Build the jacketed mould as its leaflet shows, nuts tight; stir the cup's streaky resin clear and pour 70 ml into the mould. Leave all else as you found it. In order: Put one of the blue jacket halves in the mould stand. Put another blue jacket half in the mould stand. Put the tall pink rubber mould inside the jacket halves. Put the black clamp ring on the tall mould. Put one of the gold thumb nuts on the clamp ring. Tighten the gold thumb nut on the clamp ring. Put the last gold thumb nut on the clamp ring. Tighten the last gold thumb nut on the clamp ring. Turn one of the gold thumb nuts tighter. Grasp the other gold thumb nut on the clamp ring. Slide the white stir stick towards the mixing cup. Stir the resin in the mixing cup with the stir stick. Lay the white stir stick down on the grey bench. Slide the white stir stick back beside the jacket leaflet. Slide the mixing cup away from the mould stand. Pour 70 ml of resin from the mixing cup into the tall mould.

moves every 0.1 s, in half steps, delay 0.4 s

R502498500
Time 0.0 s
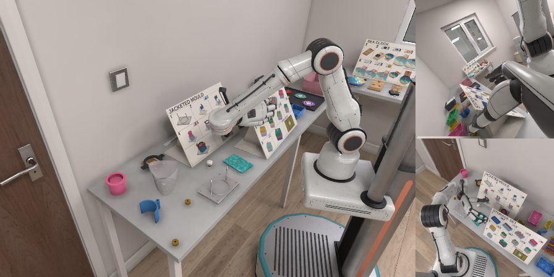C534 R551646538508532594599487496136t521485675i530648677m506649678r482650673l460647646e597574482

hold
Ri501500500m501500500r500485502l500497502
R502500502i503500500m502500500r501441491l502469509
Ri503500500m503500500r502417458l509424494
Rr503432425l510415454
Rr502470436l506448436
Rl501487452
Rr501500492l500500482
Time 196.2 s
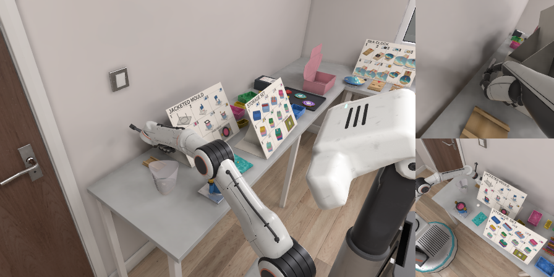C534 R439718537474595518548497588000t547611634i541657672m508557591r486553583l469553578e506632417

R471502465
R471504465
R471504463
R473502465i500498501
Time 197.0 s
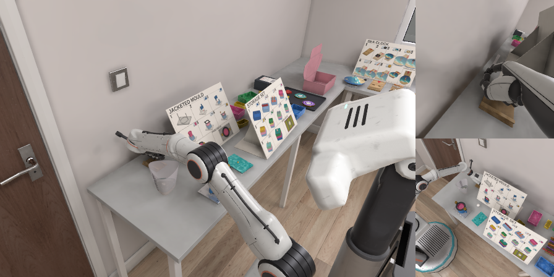C534 R426719524474595519549496587000t547611634i541658672m508557591r486553583l469553578e501631411

hold
Ri499495502
R502500498i499494502
R508492505
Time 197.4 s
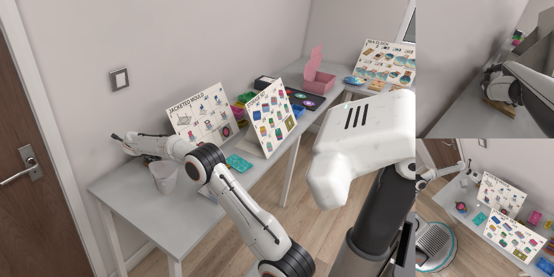C534 R424719521475595519548496587000t547611634i541658672m508557591r486553583l469553578e500631410

R517482516
R537476540
R553476559i500501500
R566486570i500503499
R564496570i500503499
R544508548
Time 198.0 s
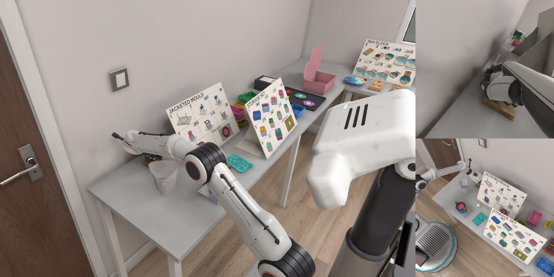C534 R425718523475595518548496587000t547611634i540653673m508557591r486553583l469553578e500630410

R522514522
R506510505
R506506501
R504504498i500501500
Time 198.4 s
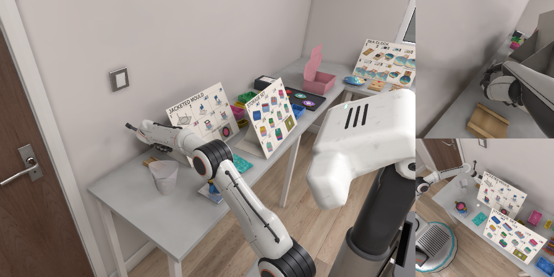C534 R437715537475595517548497588000t547611634i540655673m508557591r486553583l469553578e506632416

hold
hold
Ri500499500
hold
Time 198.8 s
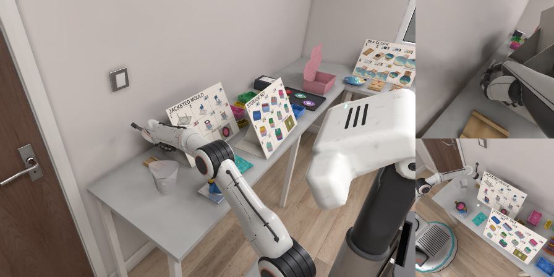C534 R440718540474595518548497588000t547611634i541656672m508557591r486553583l469553578e507633418

hold
R500502498i499498500
hold
Ri499498501
R502502498i499497501
hold
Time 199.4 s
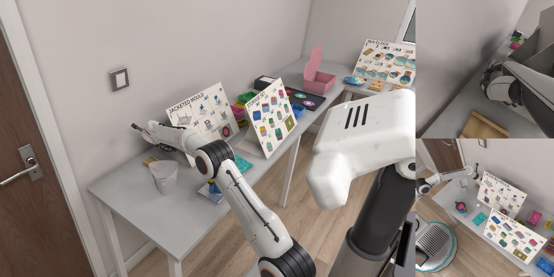C534 R440718540475595518548496587000t547611634i542657672m508557591r486553583l469553578e507633418

Ri499497501
R500504498i499497502
R498504496i498496502
R499502494
R495502491
R493504489
R491504487i499496502
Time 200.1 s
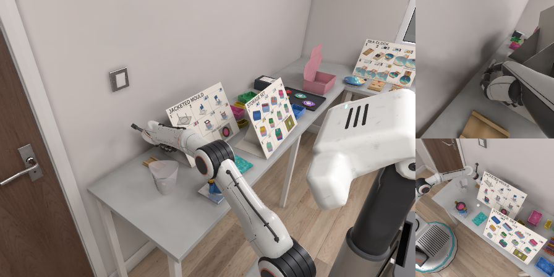C534 R440718540475595519548496587000t547611634i541657672m508557591r486553583l469553578e507633418

R491502487
R493502489i499495502
R497502492i499495502
hold
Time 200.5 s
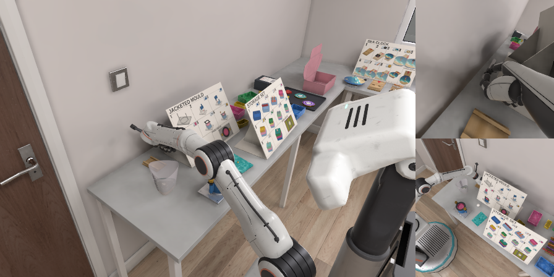C534 R439718539475595519548495587000t547611634i541657672m508557591r486553583l469553578e506633418

Ri499495502
Ri499495501
hold
R502496498500500500500
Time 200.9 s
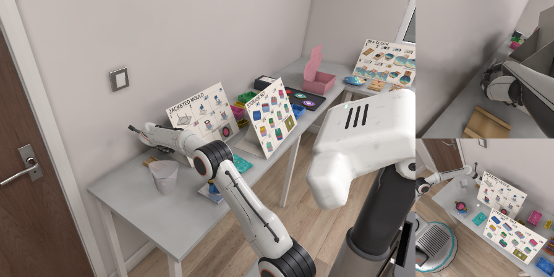C534 R438718537475595519548495587000t547611634i541657672m508557591r486553583l469553578e506633417

R504490500496498496500
R506484501493494489500
R514488503494486475500i500501500
R520496504497480464500i501503499
R522506504501478462500i501503499
R520510504503480466500
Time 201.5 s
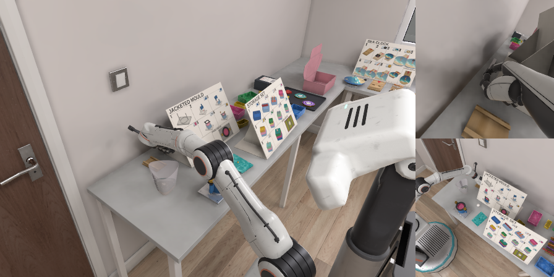C534 R438718537476595518548495588000t547611634i540652673m508557591r486553583l469553578e506633417

R512512501502488480500i500501500
R504508498i500501500
hold
R500500498
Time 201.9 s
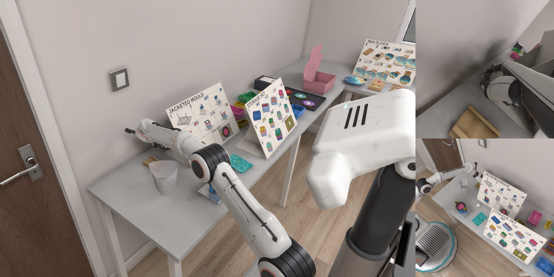C534 R443717538496599514534488593000t547611634i541655673m508557591r486553583l469553578e504637418

R500500498500500500500
hold
hold
R502500500i500499500
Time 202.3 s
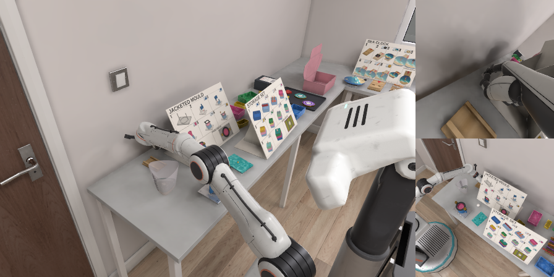C534 R445719538504599515528484595000t547611634i541657672m508557591r486553583l469553578e503638418

hold
R502502498i500499500
hold
Ri500498501
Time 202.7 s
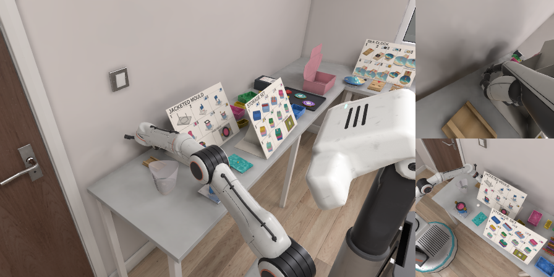C534 R445719538505599516528484595000t547611634i541657672m508557591r486553583l469553578e503638418

hold
R500502498
R498502496
R495502491
R491502487
R491502487i500497501
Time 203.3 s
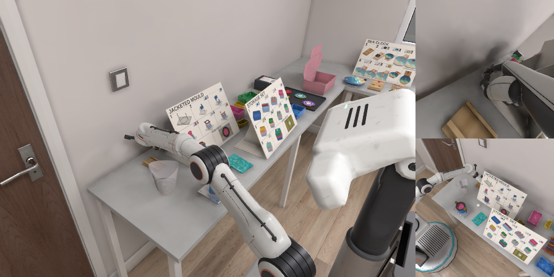C534 R445720539505599516528483595000t547611634i541657672m508557591r486553583l469553578e503638418

R493502487
R495502489i500496502
R497502492
hold
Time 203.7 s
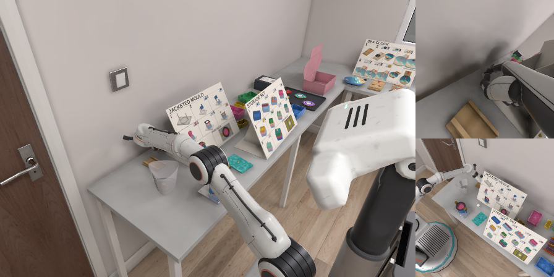C534 R443720537505599516528483595000t547611634i541657672m508557591r486553583l469553578e502638418

hold
hold
hold
Ri500496501
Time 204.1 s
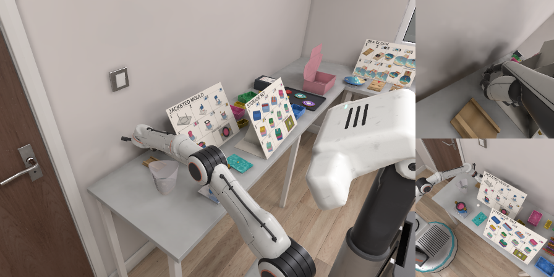C534 R442720536505599516528483595000t547611634i541657672m508557591r486553583l469553578e502638417

R499502494
R491502487i500495501
R480502474
R467502463
R460502454
R458502452
R459502448i500496502
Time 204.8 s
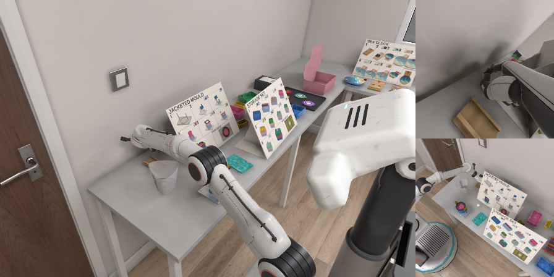C534 R441720535505599516528483594000t547611634i541656672m508557591r486553583l469553578e501638417

R461502448
R463500448
R465502447
R465502445
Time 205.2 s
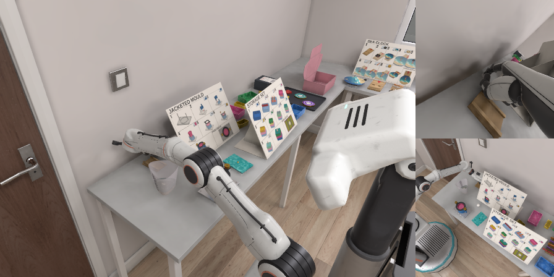C534 R433720527505598517528483594000t547611634i541656672m508557591r486553583l469553578e498637413

R465502445i500497501
R469502445
R469502443
R469502443
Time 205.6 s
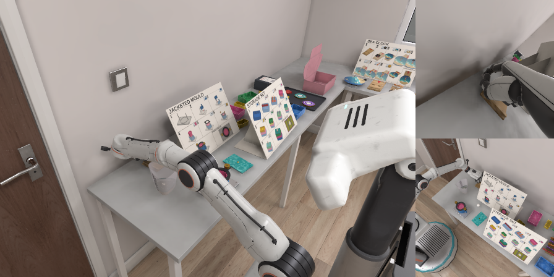C534 R425720516504598517528483594000t547611634i541656673m508557591r486553583l469553578e494636408

R469502443
R471502443
R471502443
R469502443
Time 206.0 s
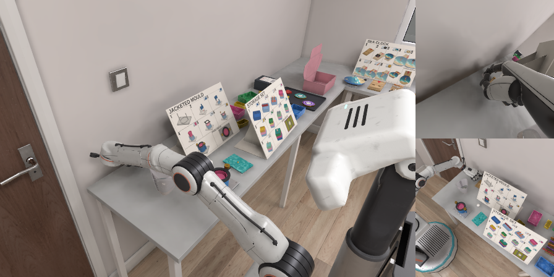C534 R417720505504598517528483594000t547611634i541656672m508557591r486553583l469553578e491634403

R469502443
R471502445
R469502443
R469502445
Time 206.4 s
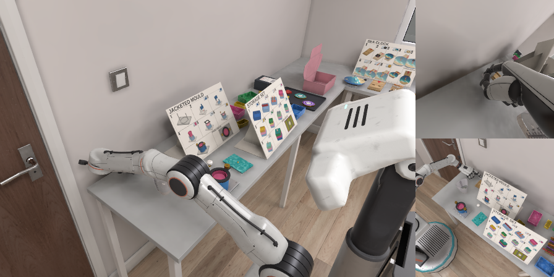C534 R410720493504598517528483594000t547611634i541656672m508557591r486553583l469553578e488633398

R469502445i499496501
R473502443
R475500441
R487500441
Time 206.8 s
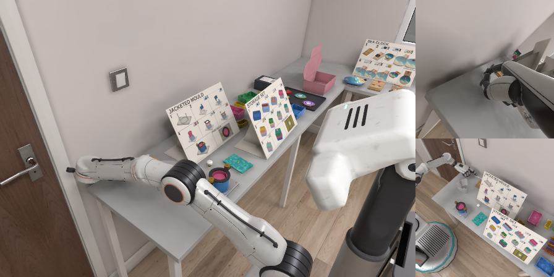C534 R403720481504598517528483594000t547611634i541656672m508557591r486553583l469553578e485634393

R505500442
R519500451i500497502
R521500468
R516500483
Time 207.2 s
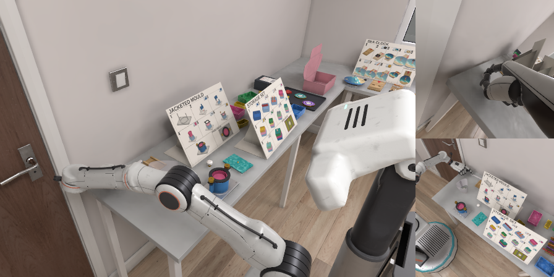C534 R397720470504598517528483594000t547611634i540656672m508557591r486553583l469553578e482635387

R509502493
hold
R504502500i499497501
hold
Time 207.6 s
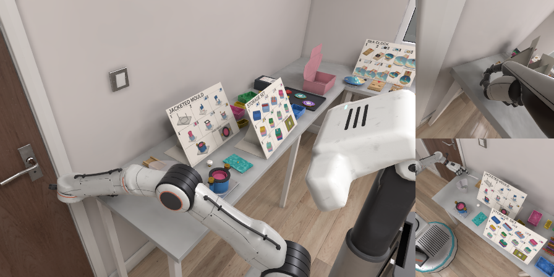C534 R399720460504598517528483595000t547611634i541656673m508557591r486553583l469553578e484628383

R502488502498500500500
R504470502496498500500
R509450511490486501500i500498500
R514432523482468504500i500502499
R516434528480462504500
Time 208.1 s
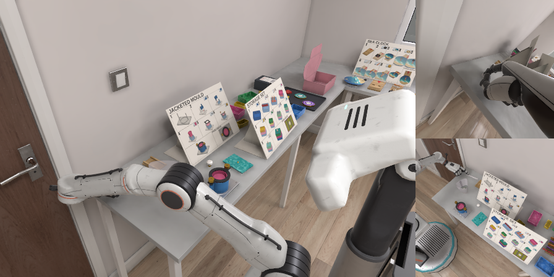C534 R400720459504599517528483595000t547611634i541656673m508557591r486553583l469553578e485628382

R514450521484470503500
R509472513490482501500
R504486504
R502494500500498502500
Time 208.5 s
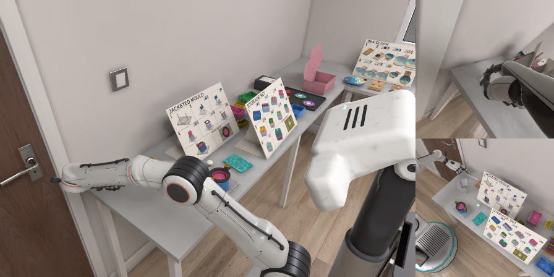C534 R401711461503599510516489598000t547610634i541654673m508557591r486553583l469553578e491620383

hold
hold
Rt500498503i499500500
Rt498479521i494499501m500501502
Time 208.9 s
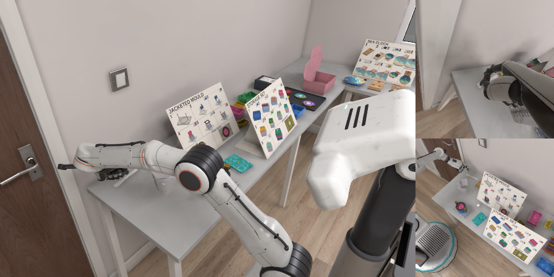C534 R402704463501600502501498600000t547611634i540655673m508557591r486553583l469553578e497615385

Rt490435543i488496503m501502507r500500502l501500501
Rt481399539i488494504m501502510r500501505l501500502
Rt482410519i490494502m501501509r500503509l502500502
Rt484438498i492496501m500502507l501502505
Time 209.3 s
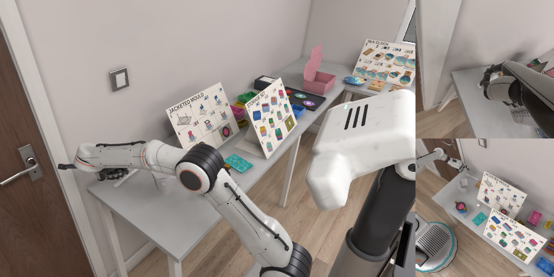C534 R402704463500600503501497600000t547609637i540655673m508557591r486553583l469553578e497614385

Rt491470494m500503505
Rt496486496i498503499r500501502
Rl500501502
hold
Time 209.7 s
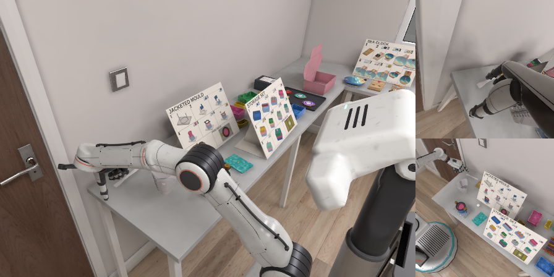C534 R402704463500600503501497600076t528505680i525646677m509559602r486555591l470553580e497614385

R503498506500496500500t500510502i500495502
R508498519500488500500t500516502i500490502l501500500
R518494542498474500500t499516501i500489501
R526490565498458502500t500511500i500491500
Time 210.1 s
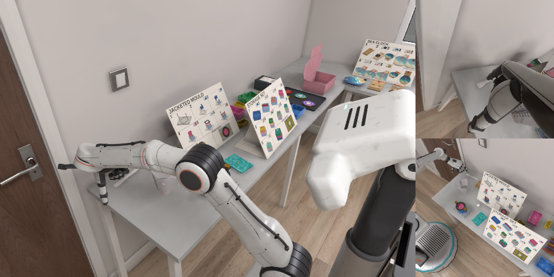C534 R402704463500600503501497600099t522485675i521648676m509562606r486557594l469555584e497614385

R533490577498450502500t500510499i500494498
R533490581498448504500t500512500i500492499
R529490577498452504500t500513500i500490500
R528488571500456504500t500511499i500488500
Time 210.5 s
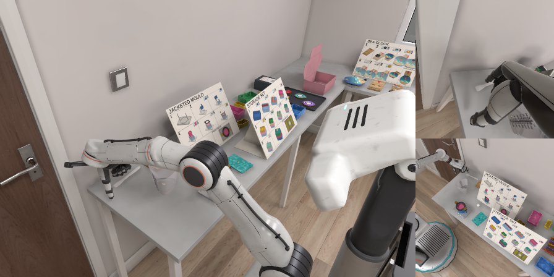C534 R404704470501600502487498599076t522502677i521635679m509562606r486557594l470556585e500613387

R528490567500460504500t500509494i500488500
R526494565500462502500t500509488i500489495
R524498562500462502500t500507487i500488486
R522500562500460504500i502488480
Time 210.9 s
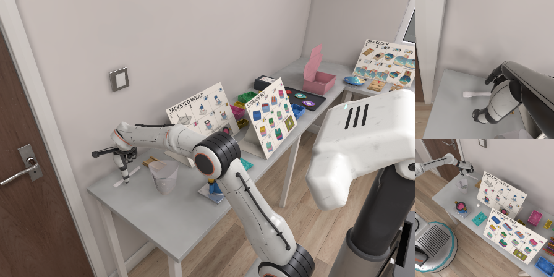C534 R410702486501600500451500587056t522516677i522624678m509562606r486557594l470556585e507611394

R521514556500464504500t501505490i502490485
R515540537500476504500t502510492i502490493
R510554521500488502500t502510494i499502510
R505546507500496502500t502515495i499500507m500500497r500501497l500500498
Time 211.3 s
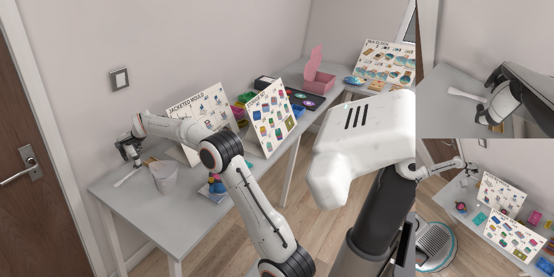C534 R415702499501600500428501569035t522528663i522606668m509562606r486557594l470556585e511615404

R502526500t500497500i501496496m499500500r500501500l500499500
R502510498t499496501i501495491m500500501r500500501l500500501
Rt500497501i501497494
R500496500500500500500
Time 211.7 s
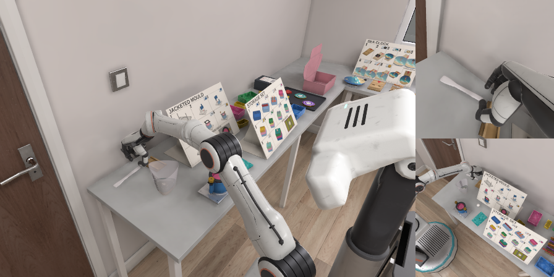C534 R418710507500600500418500557022t524538655i523600664m509562605r486557594l470556585e511622412

hold
Rt500501500i500499500
R502500498
R502500500500498500500
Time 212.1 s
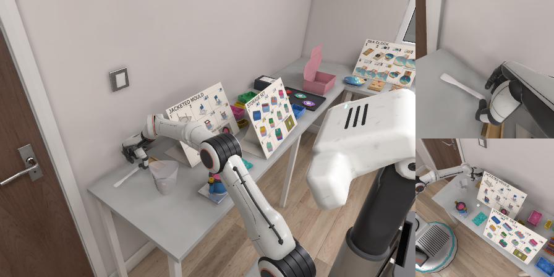C534 R418713507500600500418500557019t524538654i524594657m509562606r486557594l470555585e511623413

R500502502500496500500
R500504502500494500500
R500508502
R500508502500498500500
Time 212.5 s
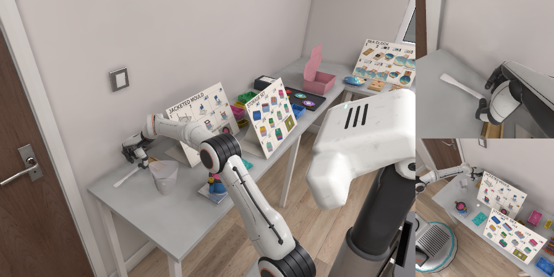C534 R418713507500600500418500557017t524539654i524594657m509562606r486557594l470556585e511623413

R500506500
R502506500
R502508498
R500510498
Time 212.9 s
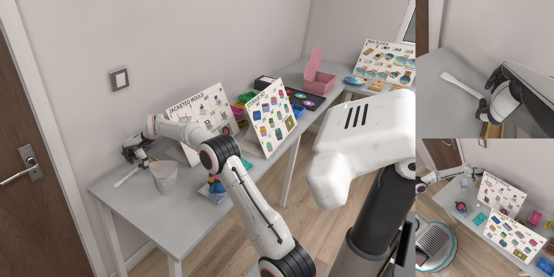C534 R418714508500600500416500554017t524539654i524594657m509562606r486557594l470556585e510625414

R500508498
R500508498
R502508498
R502510500
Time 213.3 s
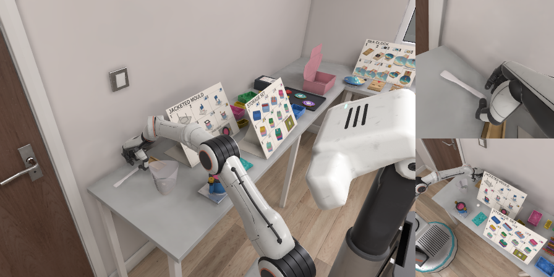C534 R418716508500600500416500554017t524539654i524594657m509562606r486557594l470556585e510626415

R502508500
R502508498
R500506498
R500504498
